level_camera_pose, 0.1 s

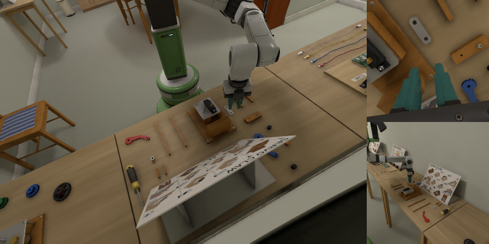R 130 544 448, -1 100 0, 100 1 0, 24. Base. Camera 648, -13 81 57, 99 15 0
R532636362499600500600501500024 B500500500

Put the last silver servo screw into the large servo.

R545638362499600500596501472024
